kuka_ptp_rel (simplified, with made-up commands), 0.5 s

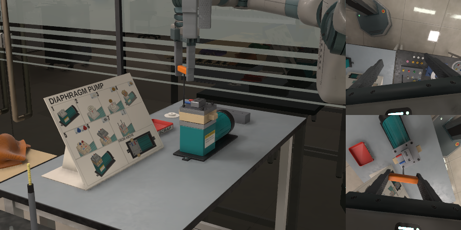R joints 96 45 -91 113 -85 91 -150, 553 -217 287, 0 0 -100, -62 79 0, 79. L joints 8 123 14 115 129 -95 28, 377 460 533, 0 0 -100, 0 100 0, 128. Torso joints 791. Base. Camera 205 1347 640, 23 -93 -30, -97 -24 0

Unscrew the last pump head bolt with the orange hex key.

R: PTP_REL {A1 1.10, A2 -0.11, A3 -1.56, A4 -0.02, A5 0.26, A6 -0.86, A7 58.84}
R: GRIP(69.4)
L: PTP_REL {A1 0.00, A2 -0.03, A3 -0.01, A4 0.06, A5 -0.03, A6 0.03, A7 0.04}
